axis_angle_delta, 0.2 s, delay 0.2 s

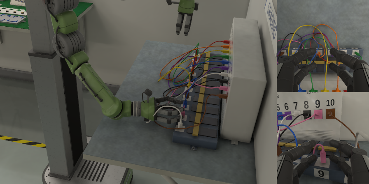R 496 -217 73, 97 24 0, 24 -97 0, 27, tips 19 -21 147, 18 22 147, -18 22 147, -18 -22 147. L 444 159 241, -4 0 -100, 3 100 0, 28, tips 19 22 146, 18 -22 146, -18 -22 146, -18 22 146. Base. Camera 576 -1235 816, -19 81 -55, 97 25 2

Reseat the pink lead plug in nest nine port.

right position: 0.7 0.2 0.0; rotation: -0.32 0.87 0.38 0.1; gripper: 2.7; thumb: 0.0 0.0 0.0; index: 0.0 0.0 0.0; middle: 0.0 0.1 0.0; ring: 0.0 0.0 0.0
left position: 0.0 0.0 0.0; thumb: 0.0 0.0 0.0; index: 0.0 0.1 0.0; middle: 0.0 0.0 0.0; ring: 0.0 -0.1 0.0
base: 0.0 0.0 0.0
